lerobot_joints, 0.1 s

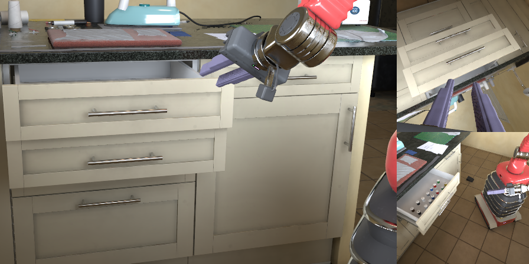R joints 30 24 120 -77 70 -2, 307 -453 953, -43 -81 -40, 59 -59 55, 32. Camera 1361 53 1196, -85 -43 -30, -46 89 3
{"j1.pos": 30.0, "j2.pos": 24.2, "j3.pos": 120.0, "j4.pos": -76.8, "j5.pos": 69.8, "j6.pos": -1.5, "grip.pos": 25}

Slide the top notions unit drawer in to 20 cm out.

{"j1.pos": 35.3, "j2.pos": 27.2, "j3.pos": 114.8, "j4.pos": -73.9, "j5.pos": 67.6, "j6.pos": 1.2, "grip.pos": 25}
